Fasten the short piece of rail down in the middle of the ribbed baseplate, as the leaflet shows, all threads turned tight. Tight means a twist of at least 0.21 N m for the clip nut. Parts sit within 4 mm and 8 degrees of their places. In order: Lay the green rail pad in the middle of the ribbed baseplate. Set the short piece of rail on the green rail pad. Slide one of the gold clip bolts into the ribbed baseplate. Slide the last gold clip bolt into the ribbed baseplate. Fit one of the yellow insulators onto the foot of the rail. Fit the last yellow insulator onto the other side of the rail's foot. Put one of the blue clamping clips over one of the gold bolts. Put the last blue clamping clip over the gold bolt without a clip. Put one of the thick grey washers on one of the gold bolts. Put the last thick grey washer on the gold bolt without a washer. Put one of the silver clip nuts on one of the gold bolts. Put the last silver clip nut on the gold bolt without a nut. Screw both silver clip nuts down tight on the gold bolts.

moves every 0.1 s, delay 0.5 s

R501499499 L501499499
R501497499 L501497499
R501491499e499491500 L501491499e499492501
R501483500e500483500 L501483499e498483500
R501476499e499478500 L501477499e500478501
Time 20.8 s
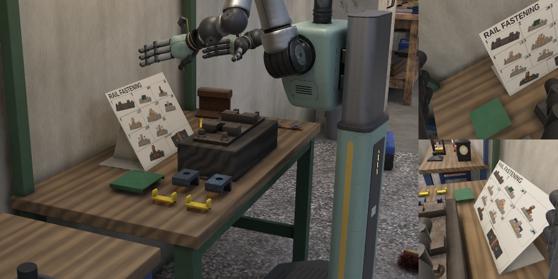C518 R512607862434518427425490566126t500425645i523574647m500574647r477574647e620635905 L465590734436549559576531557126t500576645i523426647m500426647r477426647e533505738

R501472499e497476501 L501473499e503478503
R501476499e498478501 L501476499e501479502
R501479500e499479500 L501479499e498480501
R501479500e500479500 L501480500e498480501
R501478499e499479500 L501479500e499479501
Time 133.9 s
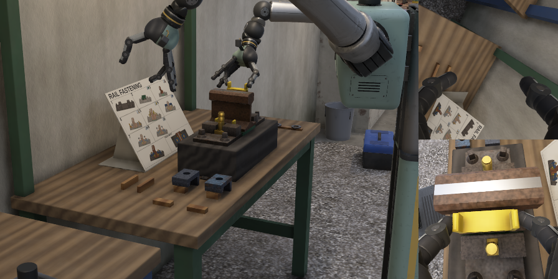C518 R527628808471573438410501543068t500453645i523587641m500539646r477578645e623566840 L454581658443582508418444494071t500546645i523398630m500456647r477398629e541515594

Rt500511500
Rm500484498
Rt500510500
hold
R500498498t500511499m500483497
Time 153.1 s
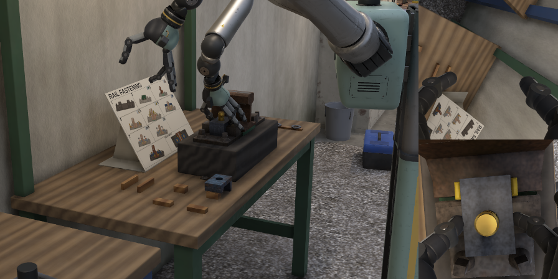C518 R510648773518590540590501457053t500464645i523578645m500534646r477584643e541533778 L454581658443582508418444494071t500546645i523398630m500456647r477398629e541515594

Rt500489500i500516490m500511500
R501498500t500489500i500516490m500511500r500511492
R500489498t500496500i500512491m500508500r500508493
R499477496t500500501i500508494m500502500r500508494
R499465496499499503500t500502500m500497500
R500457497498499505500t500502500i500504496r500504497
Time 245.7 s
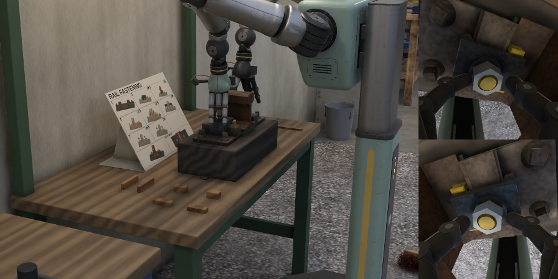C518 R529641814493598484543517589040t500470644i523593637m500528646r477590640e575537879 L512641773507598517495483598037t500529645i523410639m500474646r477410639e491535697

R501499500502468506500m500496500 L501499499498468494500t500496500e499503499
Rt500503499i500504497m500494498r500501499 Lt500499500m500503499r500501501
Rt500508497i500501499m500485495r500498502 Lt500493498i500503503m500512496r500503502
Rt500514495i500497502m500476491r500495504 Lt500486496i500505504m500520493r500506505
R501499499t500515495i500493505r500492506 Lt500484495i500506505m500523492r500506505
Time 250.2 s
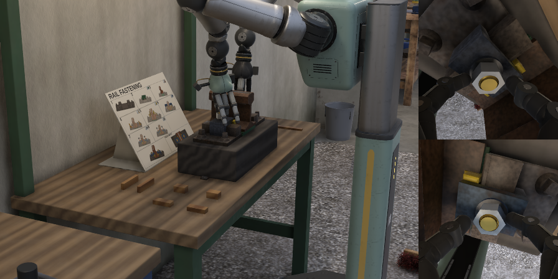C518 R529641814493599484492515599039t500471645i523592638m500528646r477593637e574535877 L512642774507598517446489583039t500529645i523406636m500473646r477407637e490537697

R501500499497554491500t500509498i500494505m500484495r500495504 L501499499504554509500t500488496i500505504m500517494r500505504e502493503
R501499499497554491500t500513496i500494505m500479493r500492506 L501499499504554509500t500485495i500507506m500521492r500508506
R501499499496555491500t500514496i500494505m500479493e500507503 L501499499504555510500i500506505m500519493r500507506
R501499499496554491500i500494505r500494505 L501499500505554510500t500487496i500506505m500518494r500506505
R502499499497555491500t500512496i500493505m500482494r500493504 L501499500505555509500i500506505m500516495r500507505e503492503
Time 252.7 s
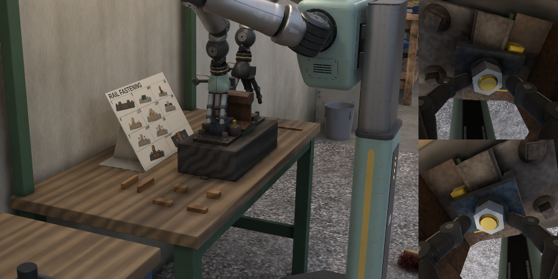C518 R529641814493599484553517583039t500471645i523589639m500528646r477588640e574538879 L512642774507598517506482598036t500529645i523410639m500474646r477412640e491535698

R501499499503458507500t500504500m500495500 L501499499497458493500m500499501r500494495
R501499500501480504500t500501500m500498500 L501499500498481497500t500499500m500502500
Rt500505499i500499501m500490497r500498502 L502500500500495499500t500495499i500497497m500511498r500502501
R501500500t500511496i500495504m500481493r500494505 Lt500489497i500501500m500519494r500505504
Rt500515495i500494505m500476491 L501499499500500500500t500485495i500503503m500523492r500506505
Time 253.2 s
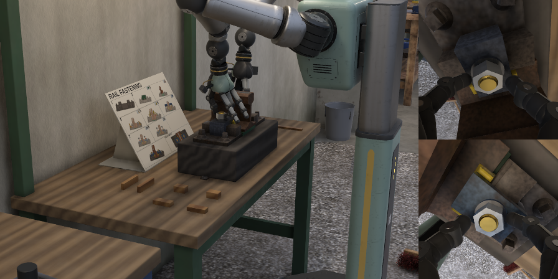C518 R529641814493599484453511588037t500472645i523600631m500527647r477601631e574534877 L512642774507598517417496555037t500528645i523403634m500473646r477402633e490539697

Ri500494505r500494505 L501499499t500490497i500505504m500513496r500506505
R502500499t500515495i500494505m500476491r500494505 L502500499t500489497i500504503m500515496r500506505
R502501500499512498500i500494505r500493505 L502500500501512502500t500493498i500504503m500508498r500506505
R502501500498534494500i500493505r500493505 L502500500503534506500i500504502r500507504
R502500499497549491500m500477492e499506502 L501500499504549509500t500491498m500510497r500507504e502494502
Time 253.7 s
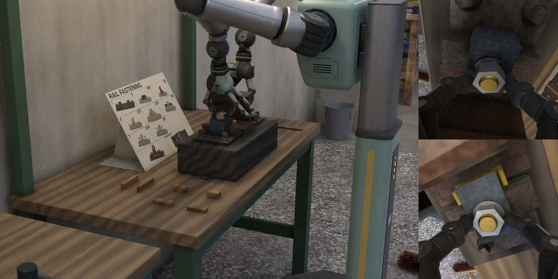C518 R529641814493598484430506571031t500475644i523600632m500524646r477599632e574533877 L512642774507598517405501530030t500525644i523404635m500477646r477401632e489539696

R501499499496554491500m500479493r500494503 L501500499504554509500t500490497m500512496r500505503
R501499499496554491500i500497502r500496502 L501499500504554509500t500489497i500505503m500514496r500507504
R501499499496555491500i500497502r500496502e499508503 L501499500504554510500i500507504m500515495r500507504e502492504
R501499499496554491500r500495503 L500499500504554510500t500488496i500507504m500516495
R501499499496554491500 L500499500504555509500m500517495r500504502
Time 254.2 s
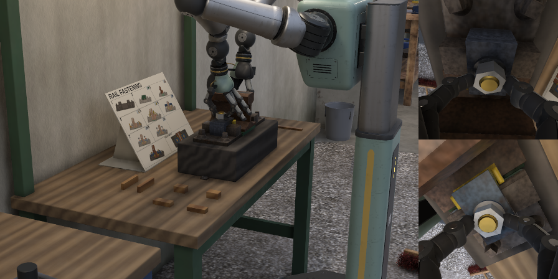C518 R529642814493598484467513594028t500476644i523590639m500522645r477589640e574535877 L512642774507598518426493567027t500524644i523412640m500478646r477412640e490538697

R501499499496554491500e499508502 L501499500505554509500i500503501m500516495e503493502
R501499498496555491500t500513496m500481493 L501499500505554509500m500515495r500502501
R501499499496555491500 L501499501505555510500
R501500499496555491500t500511497m500482494e500508502 L501499501505555509500t500489497i500502501m500514496e503494503
R501500499497555491500t500506498m500491497 L501499501505555509500t500495498i500501500m500508498
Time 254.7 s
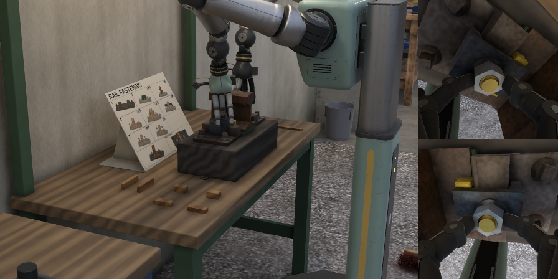C518 R529642814493599484556517581028t500476644i523587642m500522645r477583643e574539879 L512642773507598517511483598027t500524644i523418643m500479645r477419644e491534699

R501499499497554491500t500499500m500499500 L501499501505554509500t500501500i500499500m500501500r500499500
R501499499498530495500m500501500 L501499500503530505500i500499500m500501500
R501500500501486502500t500499500m500501500e500497499 L501500500499486498500t500502500m500500499e498501500
R501500500503456507500t500499500m500501500 L502500499497456492500
R501500500503447509500t500499500m500501500 L502499499496447491500t500502500m500500499e497507497
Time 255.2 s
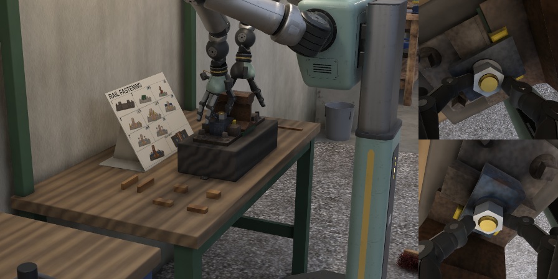C518 R529642814493598484599506491027t500477644i523586642m500522646r477581644e574543880 L512642773507598517591487539027t500523644i523421645m500478646r477421645e493530700

R501499499503445509500t500497500m500502500 L501499499496445491500t500503500m500499500
R501499500504445510500m500502500e499491496 L502500499496446491500t500503500
R501499500504445510500 L502500499496445490500
R501499500503446509500 L501499500496445491500t500501500e497507498
R501500500503447509500i500507495r500509495 L500499500496446491500t500501500i500494496r500494496
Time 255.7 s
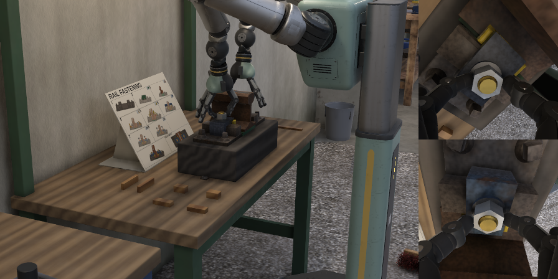C518 R529642814493599484600508506033t500474644i523586642m500524646r477581644e574543880 L512642774507598517584485552033t500526644i523420645m500475646r477420645e492531699

R500499500504445509500i500508494m500501500r500512492e499492496 L501499500496446491500i500487493m500499500r500486491e497506499
R501499500504445509500t500499500i500509494r500512492 L501500500496446491500i500486492m500499501r500485490
R501499499503446509500i500510493r500511493e499491495 L502500499496446491500i500487491m500499501r500488492
R501500500503447509500t500502501i500510492m500497501r500512491 L501499499496446491500t500498501i500489491m500499501r500488491
R501499499504445510500t500503501m500496501 L501499500496445491500t500496500e498506499
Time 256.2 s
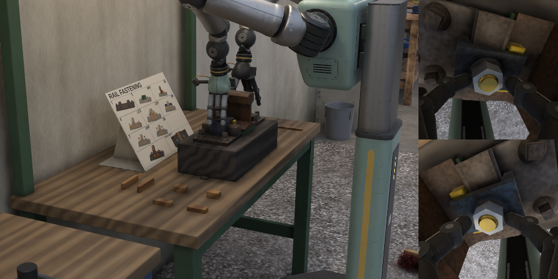C518 R529642814493598484553517583037t500472644i523586642m500526646r477581644e574539879 L512642774507598518506482598036t500528644i523420645m500474646r477420645e491536698

R501499499502469505500t500504501m500495500r500506495 L501499500498469495500
R501499500499514498500t500500501m500498499 L501499500501514502500t500499500m500504499
R501499500497544493500t500505499i500499501m500490497r500499500 L501499500503544507500t500494498i500499499m500512497r500501501e501494502
R501499499497553491500t500510497i500495504m500483494r500496504 L501499500504553509500t500488497i500502502m500521494r500505504
R501500500496554491500t500514495i500492507m500478492r500494505e499508502 L501499499504554510500t500484495i500505504m500523492r500508506
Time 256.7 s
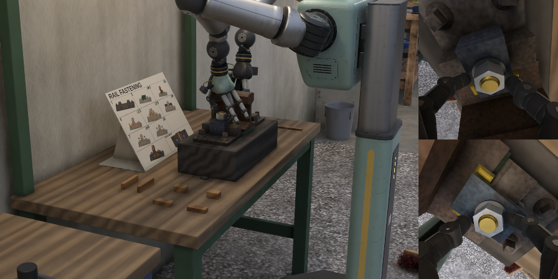C518 R529642814493598484454511588037t500472644i523600632m500526647r477599633e574534877 L512642774507598517417496556038t500528645i523404635m500472647r477401632e489539697

R502500499496554491500t500511496m500482494r500494505 L501500499504554510500i500507505r500507506e502493503
R502499499496555491500t500511496i500494505m500482494r500494505 L501499499504555509500t500485495i500507505r500506505
R501499498497554491500t500511497i500493505m500483495r500494505 L501499500504554509500i500507505m500519494r500507505e502494503
R501499498497554491500t500510497m500484495r500493505 L500499501505555509500i500507504
R501499498496554491500 L501499501505554509500t500486495i500506504m500518494e503492503
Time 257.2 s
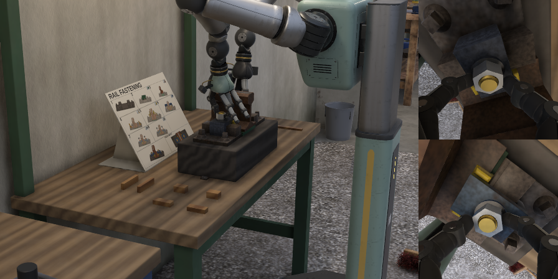C518 R529642814493599484498516599028t500476645i523600632m500521646r477600631e574537878 L512642774507598517450488586028t500524644i523402633m500479645r477401632e490537697

R501499499496555491500t500508497i500497502m500484495r500497502 L501499501505554509500t500487496r500505503
R501499499496555491500t500508498i500496502m500485496r500497502e500506502 L501499501505555510500t500488496i500504502m500518494r500505503
R501500499496554492500t500504499i500498501m500493498r500499501 L501499501505554509500t500494499i500502501m500509498r500502501
R501499499496555491500t500501500i500502499m500501500r500501500 L501500501505555509500t500501500i500499499m500501500r500498498e503492504
R501499499498530495500t500499500 L501500501503530505500i500497498m500500499
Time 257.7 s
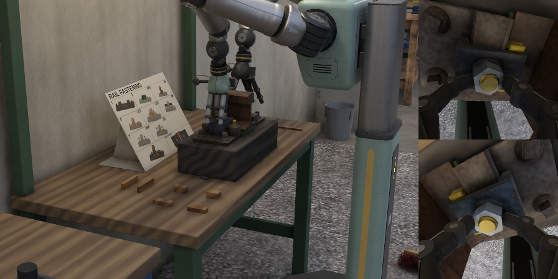C518 R529642814493599485585514551028t500476644i523590639m500522646r477591639e574541880 L512642773507598517550482585027t500524644i523413641m500479645r477411640e492532699

R501500500501485502500i500502499m500501500 L502499500499486497500t500501500m500500499
R501500500503456507500t500499500e499494498 L502499499497457492500t500501500m500500499
R501499499504447509500t500499500m500501500 L501500499496446491500t500502500m500500499r500499500
R501499499504446509500t500497500m500503500r500502498 L501500499496446491500t500503500m500499500
R501499500504445509500t500497499m500503499e499492497 L502500499496446491500t500503500e497508497
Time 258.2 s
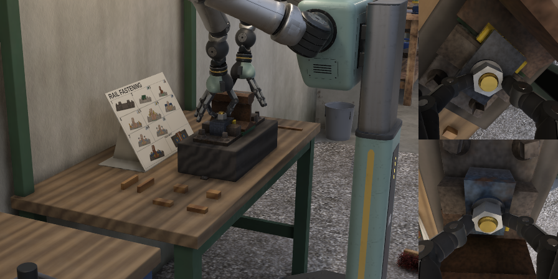C518 R529641814493598484590499456030t500476645i523589640m500523646r477589640e575544881 L511642774507598517600492504029t500524645i523415642m500477646r477414641e493528701

R501500501503446509500t500497499r500503498 L502499499496446491500
R501499500503447509500t500499500r500503498e500492497 L501499500496446491500
R501499500503446509500i500505496m500501500r500510493 L501499500496446491500i500494496m500500501r500495497
R500499499503446509500t500500501m500501501r500508494 L501499500496446491500t500501500i500489493m500499501r500491493e498506500
R501500499504447509500i500506496r500513490 L501500500496446491500i500489492m500499501r500491493
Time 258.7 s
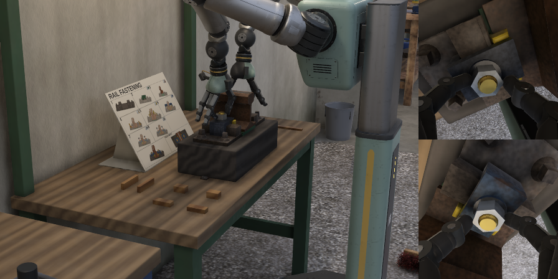C518 R529642814493599485587513547036t500472645i523590640m500526646r477586642e574541880 L512642774507598517554481582036t500527645i523414641m500473646r477411640e491533699

R501499499504445510500i500509493e499491496 L501500500496445491500i500493495r500496497
R501499500503445509500t500503500i500509493m500497500r500510491 L501499499496446491500t500497500i500494494m500503500r500492493
R501499500503445509500t500505500m500495500 L501499499496446491500t500496500m500505500e498506499
R501500500503459507500m500495500 L501499500497459493500t500496500
R500499500501479504500t500502499m500497499 L501499500498479496500t500498500m500503499
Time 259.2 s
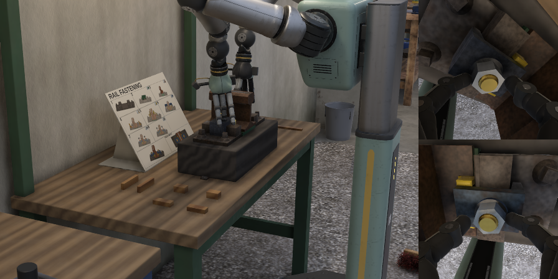C518 R529642814493599484514517598039t500471645i523593637m500528646r477591638e574537878 L512642774507598517465486593037t500529645i523406636m500473646r477405636e490537697

R501499499t500506498i500499500m500489497r500502498 Lt500494498i500497497m500510497r500498498
Rt500512496i500496503m500481493r500499501 Lt500487496i500501500m500519493r500502501
Rt500508498i500493506m500487496r500496503 Lt500484495i500503503m500523491r500505504
Rt500506498i500494505m500491497r500495504 Li500504503r500506504
Ri500496503m500492498r500494504 Lt500484495i500504502m500522492r500504503
